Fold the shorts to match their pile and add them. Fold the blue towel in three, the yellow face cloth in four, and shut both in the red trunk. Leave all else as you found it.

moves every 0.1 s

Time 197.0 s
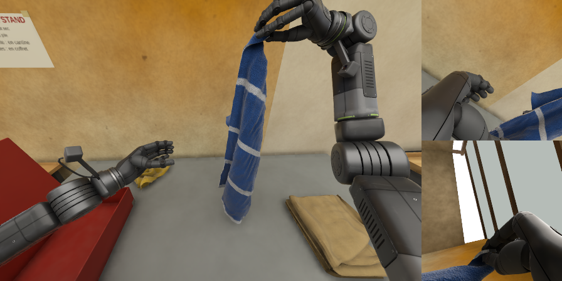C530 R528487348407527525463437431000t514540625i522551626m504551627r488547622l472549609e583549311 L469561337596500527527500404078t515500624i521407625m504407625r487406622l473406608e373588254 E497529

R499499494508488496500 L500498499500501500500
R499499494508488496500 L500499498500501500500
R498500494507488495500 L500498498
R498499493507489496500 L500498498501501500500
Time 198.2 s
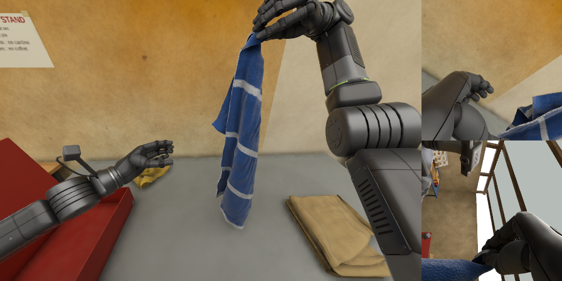C530 R527488343406534502482455412000t514540625i522551626m504551627r488547622l472549609e571528309 L469561337597500524524500403078t515500624i521407625m504407625r487406622l473406608e372586253 E497529

R501499498 L501499499
R502499498 L502499499
R503499498
hold
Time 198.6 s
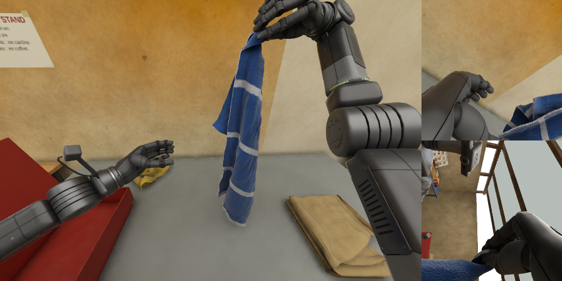C530 R527488343406534502482455412000t514540625i522551626m504551627r488547622l472549609e571529309 L469561337597500524524500403078t515500624i521407625m504407625r487406622l473406608e372586254 E497529

hold
L501498498
hold
hold
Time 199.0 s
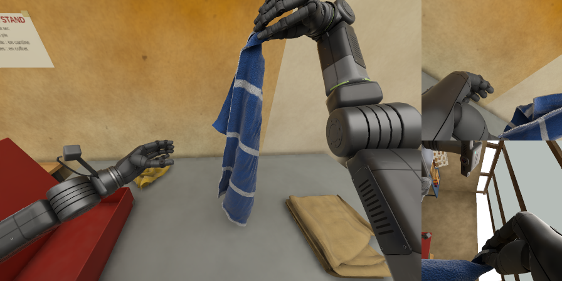C530 R528488343406534502482455412000t514540625i522551626m504551627r488547622l472549609e571529309 L469560337597500524524500403078t515500624i521407625m504407625r487406622l473406608e372586254 E497529

L501499499
hold
hold
hold
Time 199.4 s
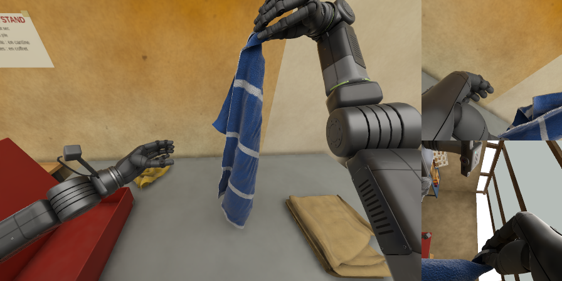C530 R528488343406534502482455412000t514540625i522551626m504551627r488547622l472549609e571529309 L469561337597500524524500403078t515500624i521407625m504407625r487406622l473406608e372586254 E497529

hold
hold
hold
hold
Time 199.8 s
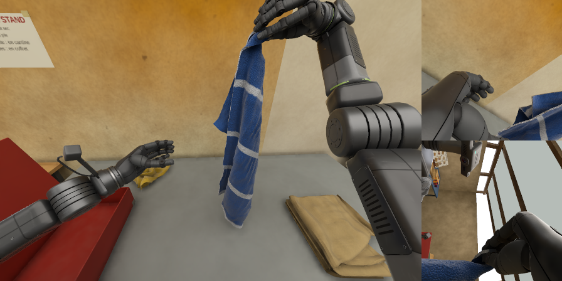C530 R528488343406534502482455412000t514540625i522551626m504551627r488547622l472549609e571529309 L469561337597500524524500403078t515500624i521407625m504407625r487406622l473406608e372586254 E497529

hold
hold
hold
hold
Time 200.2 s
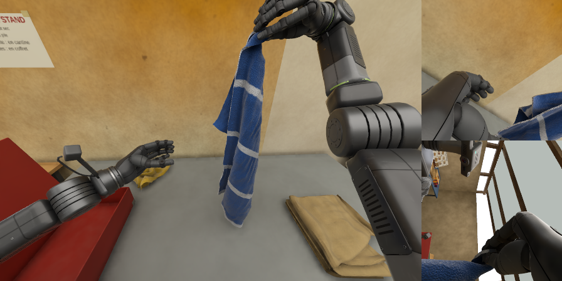C530 R528488343406534502482455412000t514540625i522551626m504551627r488547622l472549609e571529309 L469561337597500524524500403078t515500624i521407625m504407625r487406622l473406608e372586254 E497529

hold
hold
hold
hold
